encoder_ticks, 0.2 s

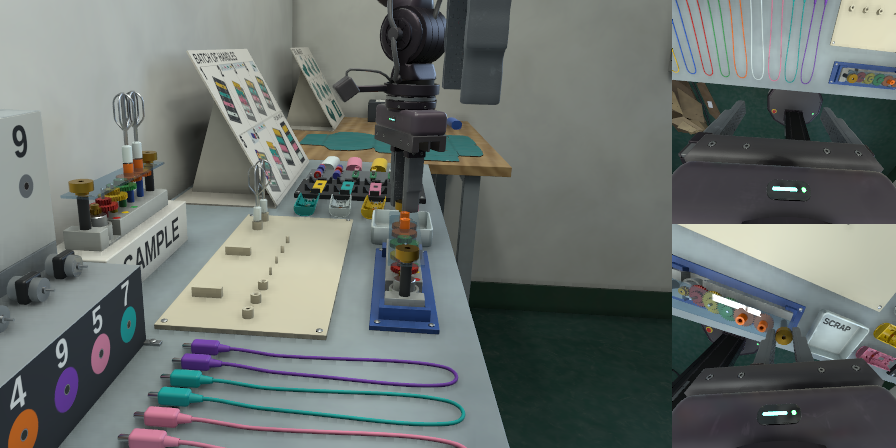R joints 80 59 -102 115 -73 -13 119, 388 -239 886, 0 0 -100, 43 -90 0, 24. L joints 154 18 -147 132 -33 29 -172, 366 131 1064, 0 0 -100, 0 -100 0, 110. Torso joints 786. Base. Camera 416 529 1082, 8 -95 -29, -100 -9 2
2960,2717,887,3355,1217,1897,3404,24,3795,2255,378,3547,1670,2380,86,110,786,0,0,2048

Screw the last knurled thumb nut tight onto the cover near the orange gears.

2935,2720,914,3354,1206,1887,3644,34,3795,2254,378,3547,1670,2380,86,110,786,0,0,2048
